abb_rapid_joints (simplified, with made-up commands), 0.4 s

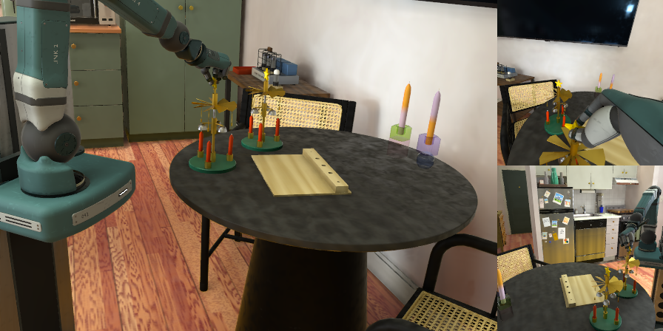R joints -72 -3 124 2 46, 192 514 1010, -27 55 -79, 79 59 14, 0, tips 16 37 124, 17 53 126, 6 45 63. Torso joints 478. Base. Camera 781 -767 1296, -32 88 -36, 93 36 5
MoveAbsJ [-71.8,-3.2,124.5,1.9,45.6], v10, fine, tool0;
g_MoveTo 0.0;
Set_thumb [15.7,37.2,124.3];
Set_index [16.9,52.7,125.9];
Set_middle [6.4,44.9,62.7];
Set_torso [478.2];
Set_base [0.0,0.0,0.0];

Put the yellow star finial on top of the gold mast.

MoveAbsJ [-71.6,-2.7,125.3,0.9,48.0], v20, fine, tool0;
Set_thumb [16.7,50.1,120.1];
Set_index [18.7,40.4,121.4];
Set_middle [6.3,44.9,62.6];
Set_base [0.3,0.0,0.0];
